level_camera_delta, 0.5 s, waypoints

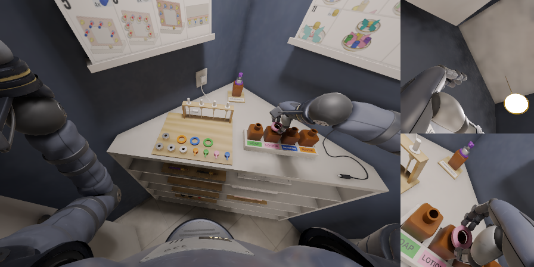R 303 396 358, 10 99 9, 5 -9 99, 38, tips 15 18 125, 24 71 125, 6 71 125, -10 42 60, -22 41 54. L -232 -42 208, 62 -70 35, 67 71 23, 96, tips 15 12 123, 21 -106 124, 4 -106 125, -13 -107 122, -28 -104 102. Camera 1394, 0 78 62, 100 0 0

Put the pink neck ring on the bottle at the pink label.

R501514501492500509485t501507499i500496500m500498499r500500500l500500500
